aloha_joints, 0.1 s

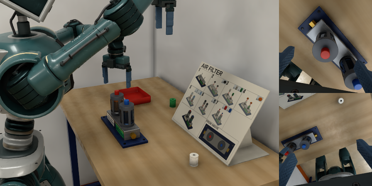R joints 124 4 -86 51 -66 115 -126, 480 -27 477, 0 0 -100, 0 -100 0, 110. L joints 94 66 -88 127 -85 93 -74, 354 249 200, 0 -1 -100, 70 -71 0, 110. Torso joints 450. Base. Camera 156 -1096 674, 20 91 -36, 98 -22 -1
[1.649, 1.151, -1.539, 2.222, -1.478, 1.627, -1.286, 1.00, 2.162, 0.076, -1.496, 0.899, -1.149, 2.012, -2.200, 1.00, 0.450, 0.000, 0.000, 0.000]

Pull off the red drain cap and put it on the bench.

[1.650, 1.149, -1.541, 2.224, -1.487, 1.633, -1.279, 1.00, 2.162, 0.075, -1.497, 0.898, -1.149, 2.012, -2.200, 1.00, 0.450, 0.000, 0.000, 0.000]
